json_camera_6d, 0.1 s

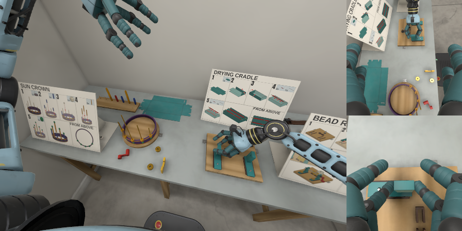R 202 137 558, -66 40 64, 22 -71 67, 42, tips 19 -29 131, 19 29 131, -19 20 134, -19 -21 134. L -76 -195 299, 73 51 45, -19 79 -58, 112, tips 19 66 131, 19 -66 131, -19 -66 131, -19 66 131. Base. Camera 597, 0 -68 -74
{"right": {"position": [0.202, 0.137, 0.558], "rotation": [-0.720, -0.583, -0.376, 0.221, -0.706, 0.673], "gripper": 0.042, "thumb": [0.019, -0.029, 0.131], "index": [0.019, 0.029, 0.131], "middle": [-0.019, 0.020, 0.134], "ring": [-0.019, -0.021, 0.134]}, "left": {"position": [-0.076, -0.195, 0.299], "rotation": [0.654, -0.342, -0.675, -0.187, 0.792, -0.582], "gripper": 0.112, "thumb": [0.019, 0.066, 0.131], "index": [0.019, -0.066, 0.131], "middle": [-0.019, -0.066, 0.131], "ring": [-0.019, 0.066, 0.131]}, "base": [0.000, 0.000, 0.000]}

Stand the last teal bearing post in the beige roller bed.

{"right": {"position": [0.207, 0.140, 0.560], "rotation": [-0.690, -0.601, -0.403, 0.220, -0.705, 0.675], "gripper": 0.042, "thumb": [0.019, -0.029, 0.131], "index": [0.019, 0.029, 0.131], "middle": [-0.019, 0.006, 0.129], "ring": [-0.019, -0.007, 0.130]}, "left": {"position": [-0.076, -0.195, 0.299], "rotation": [0.654, -0.342, -0.675, -0.187, 0.791, -0.582], "gripper": 0.112, "thumb": [0.019, 0.066, 0.131], "index": [0.019, -0.066, 0.131], "middle": [-0.019, -0.066, 0.131], "ring": [-0.019, 0.066, 0.131]}, "base": [0.000, 0.000, 0.000]}
